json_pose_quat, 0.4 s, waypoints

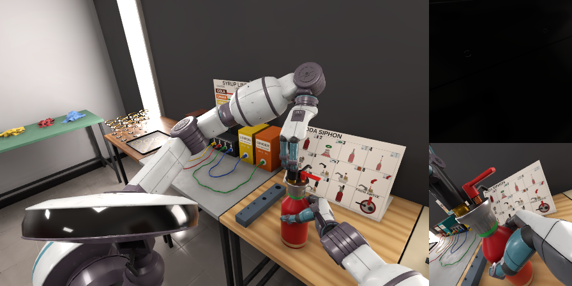R 687 -4 989, -1 86 -50, 100 1 0, 85, tips 21 5 153, 30 110 155, 6 111 155. L 666 2 1192, 0 -1 -100, 94 35 -1, 22, tips 22 -35 153, 31 -76 155, 5 -78 155. Base. Camera 117 -340 1577, 55 72 -43, 76 -65 -11
{"right": {"position": [0.687, -0.004, 0.989], "rotation": [0.354, -0.610, -0.616, -0.352], "gripper": 0.085, "thumb": [0.021, 0.005, 0.153], "index": [0.030, 0.110, 0.155], "middle": [0.006, 0.111, 0.155]}, "left": {"position": [0.666, 0.002, 1.192], "rotation": [0.001, 0.571, 0.821, -0.004], "gripper": 0.022, "thumb": [0.022, -0.035, 0.153], "index": [0.031, -0.076, 0.155], "middle": [0.005, -0.078, 0.155]}, "base": [0.000, 0.000, 0.000]}

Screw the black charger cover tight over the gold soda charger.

{"right": {"rotation": [0.358, -0.609, -0.614, -0.352], "gripper": 0.070, "thumb": [0.022, 0.036, 0.151], "index": [0.029, 0.091, 0.154], "middle": [0.006, 0.100, 0.153]}, "left": {"position": [0.668, 0.002, 1.192], "rotation": [0.000, 0.570, 0.822, -0.002], "gripper": 0.008, "thumb": [0.022, -0.041, 0.152], "index": [0.030, -0.072, 0.154], "middle": [0.006, -0.075, 0.154]}}
